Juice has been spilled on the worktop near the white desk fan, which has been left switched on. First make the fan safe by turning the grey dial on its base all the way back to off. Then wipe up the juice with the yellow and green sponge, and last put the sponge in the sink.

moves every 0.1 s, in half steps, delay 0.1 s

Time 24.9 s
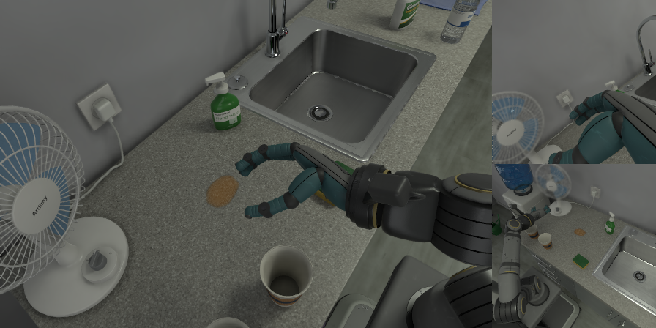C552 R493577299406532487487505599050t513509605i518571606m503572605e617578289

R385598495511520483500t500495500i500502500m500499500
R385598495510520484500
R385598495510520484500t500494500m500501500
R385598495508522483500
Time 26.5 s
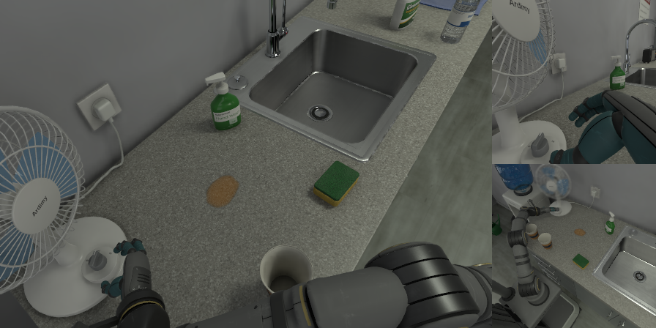C552 R432630297425560528525486596046t513510604i518568605m503569605e537588273

hold
hold
hold
hold
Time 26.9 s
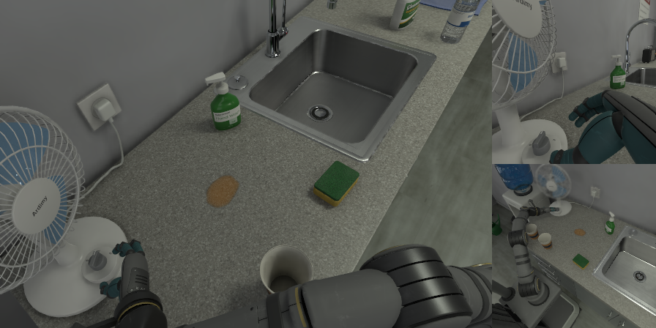C552 R432630297425560529525486596046t513510604i518568605m503569605e536589272

R500498503
R501496504
hold
hold
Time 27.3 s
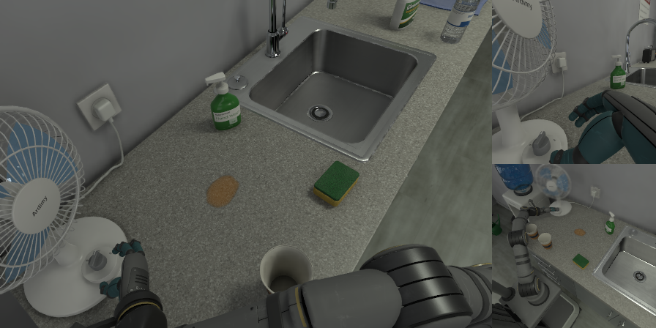C552 R432630297425560529525486596046t513510604i518568605m503569605e536589272

hold
hold
hold
hold
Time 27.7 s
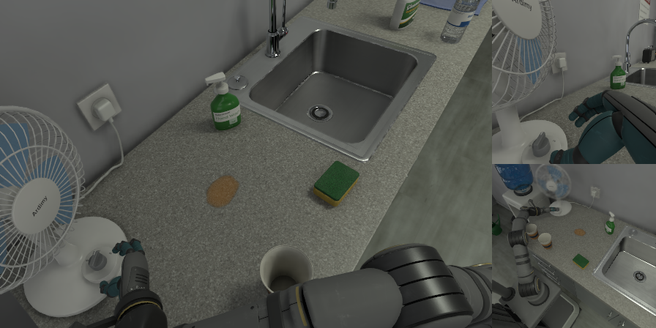C552 R432630297425560529525486596046t513510604i518568605m503569605e537589273

hold
hold
hold
hold
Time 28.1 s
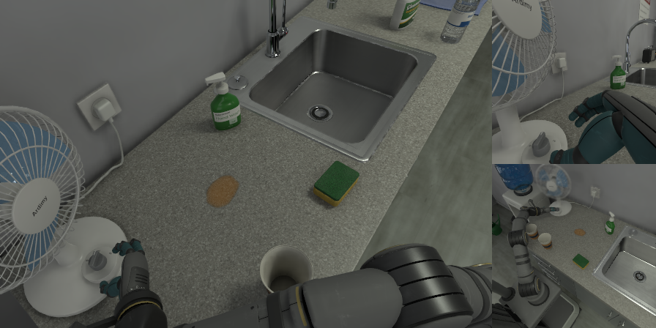C552 R432630297425560529525486596046t513510604i518568605m503569605e537589273

hold
hold
hold
hold
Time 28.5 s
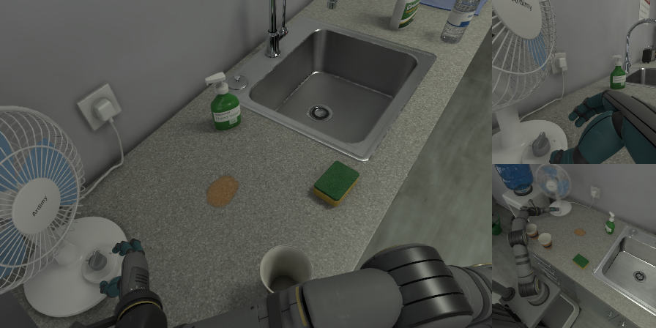C552 R432630297425560529525486596046t513510604i518568605m503569605e537589273

hold
hold
hold
hold
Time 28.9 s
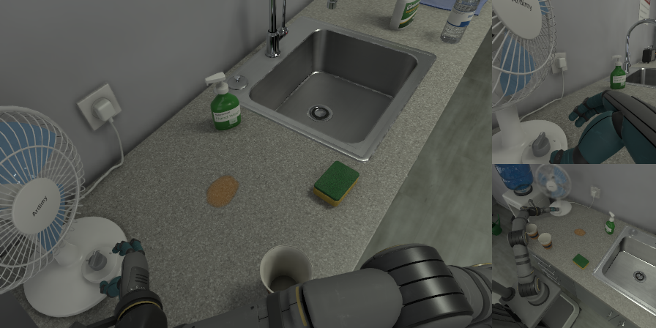C552 R432630297425560529525486596046t513510604i518568605m503569605e537589273

hold
hold
hold
hold
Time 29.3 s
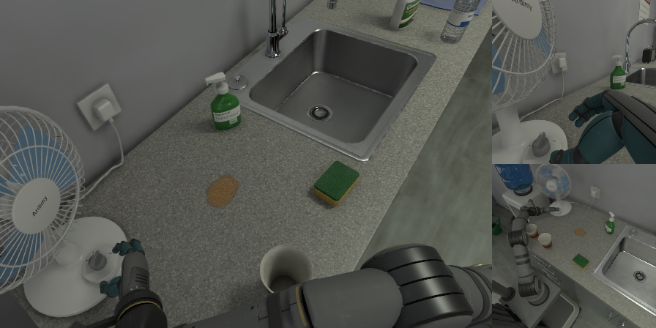C552 R432630297425560529525486596046t513510604i518568605m503569605e537589273

hold
hold
hold
hold
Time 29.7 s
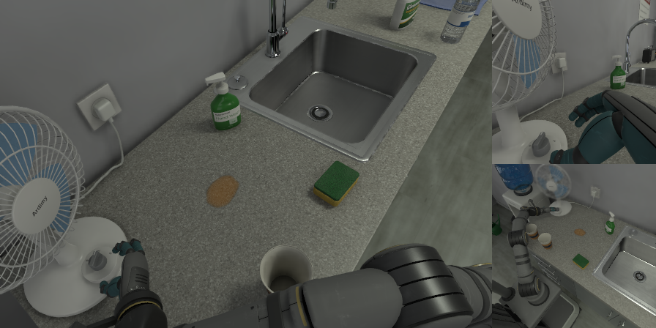C552 R432630297425560529525486596046t513510604i518568605m503569605e537589273

hold
hold
hold
hold
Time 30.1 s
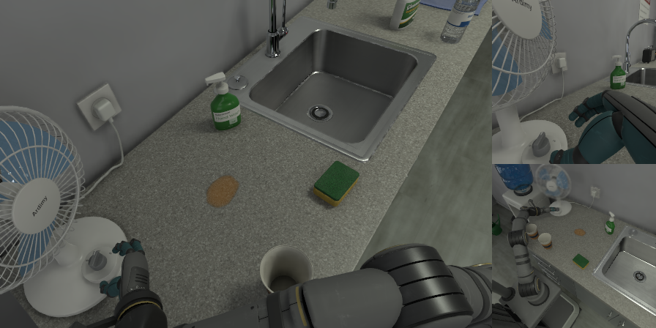C552 R432630297425560529525486596046t513510604i518568605m503569605e537589273

hold
hold
hold
hold
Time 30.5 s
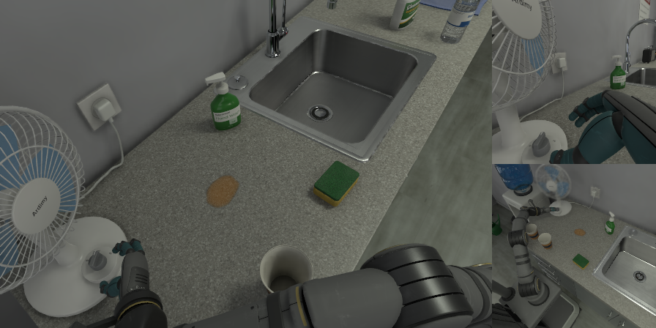C552 R432630297425560529525486596046t513510604i518568605m503569605e537589273

hold
hold
hold
hold
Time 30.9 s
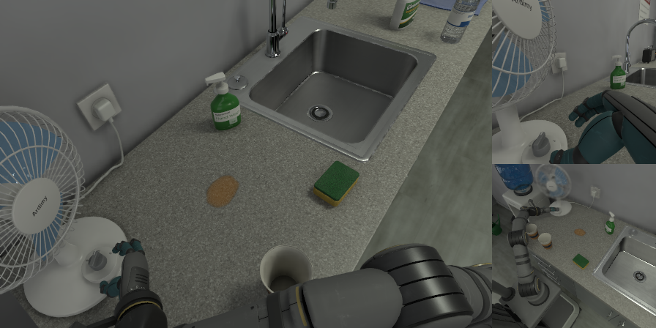C552 R432630297425560529525486596046t513510604i518568605m503569605e537589273

hold
hold
hold
hold
